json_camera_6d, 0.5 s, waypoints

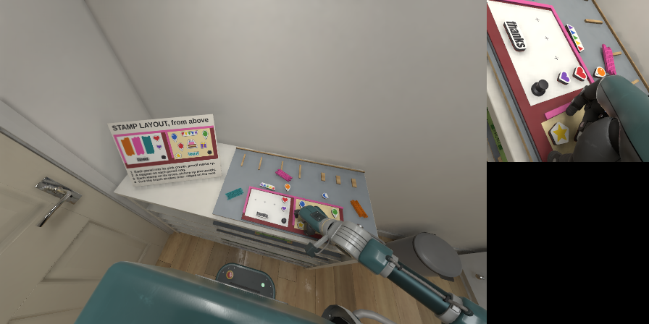R 228 243 635, 0 58 81, -38 -75 54, 31, tips 15 16 124, 15 80 125, 6 43 74, -10 41 65, -22 39 59. Base. Head 14 54. Camera 696, 0 -59 -81
{"arm": {"position": [0.228, 0.243, 0.635], "rotation": [-0.925, 0.311, -0.219, -0.380, -0.750, 0.542], "gripper": 0.031, "thumb": [0.015, 0.016, 0.124], "index": [0.015, 0.080, 0.125], "middle": [0.006, 0.043, 0.074], "ring": [-0.010, 0.041, 0.065], "little": [-0.022, 0.039, 0.059]}, "base": [0.000, 0.000, 0.000], "head": [0.245, 0.942]}

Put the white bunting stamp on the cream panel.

{"arm": {"position": [0.200, 0.190, 0.634], "rotation": [-0.802, 0.488, -0.344, -0.597, -0.650, 0.471], "gripper": 0.029, "thumb": [0.015, 0.016, 0.124], "index": [0.015, 0.078, 0.126], "middle": [0.006, 0.043, 0.075], "ring": [-0.010, 0.040, 0.066], "little": [-0.021, 0.039, 0.060]}, "base": [0.000, 0.000, 0.000], "head": [0.246, 0.942]}
